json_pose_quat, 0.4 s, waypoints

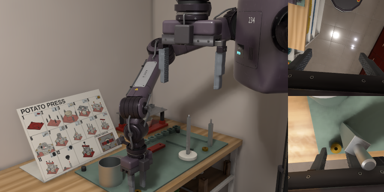R 470 -38 42, 0 -1 -100, -74 -67 0, 42. L 377 280 482, 0 0 -100, -78 62 0, 110. Base. Camera 530 888 615, -9 -96 -26, -100 10 -1
{"right": {"position": [0.470, -0.038, 0.042], "rotation": [0.003, 0.913, -0.408, 0.001], "gripper": 0.042}, "left": {"position": [0.377, 0.280, 0.482], "rotation": [0.000, -0.434, 0.901, -0.001], "gripper": 0.110}, "base": [0.000, 0.000, 0.000]}

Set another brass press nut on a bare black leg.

{"right": {"position": [0.470, -0.038, 0.023], "rotation": [0.001, 0.912, -0.411, 0.001]}, "left": {"position": [0.377, 0.279, 0.482], "rotation": [-0.001, -0.435, 0.901, 0.002]}}
